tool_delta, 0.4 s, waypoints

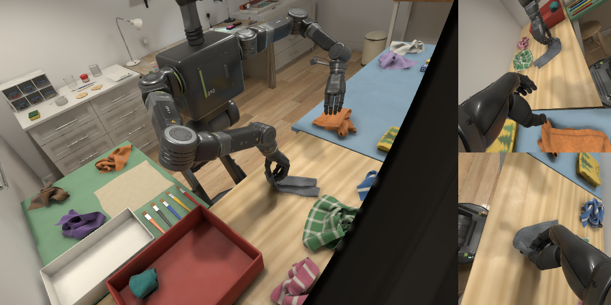R 37 746 721, -34 93 -14, 87 37 34, 1, tips 17 41 123, 21 59 125, 4 57 125, -13 53 122, -27 55 109. L 323 651 985, -3 100 -7, 39 7 92, 60, tips 15 -9 124, 21 -84 125, 4 -84 125, -13 -85 122, -28 -87 109. Base. Camera 1619, -11 64 76, 99 17 0

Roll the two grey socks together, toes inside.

R503493514504499496499t500515494i499487496m501496498r500500500l500500500 L500501500500500500500t500500500i500500500m500500500r500500500l500500500 B500500500
